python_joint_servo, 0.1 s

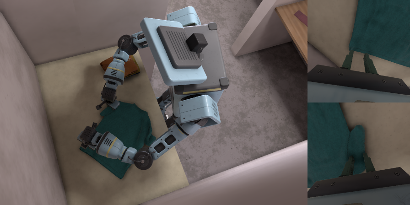R joints 68 6 -90 74 62 -78 -158, 421 17 21, 0 1 -100, 75 -66 -1, 29. L joints 64 33 -60 73 55 -83 -95, 561 270 92, 13 2 -99, -79 61 -9, 32. Torso joints 511. Base. Camera 381 623 1670, -13 -35 -93, -99 10 11
right.servo_j([1.195, 0.105, -1.573, 1.285, 1.075, -1.366, -2.761])
right.gripper.move(0.029)
left.servo_j([1.121, 0.567, -1.053, 1.266, 0.955, -1.456, -1.651])
left.gripper.move(0.032)
torso.move(0.511)
base.move(0.000, 0.000, 0.000)

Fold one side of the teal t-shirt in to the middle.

right.servo_j([1.191, 0.102, -1.575, 1.277, 1.073, -1.361, -2.764])
right.gripper.move(0.026)
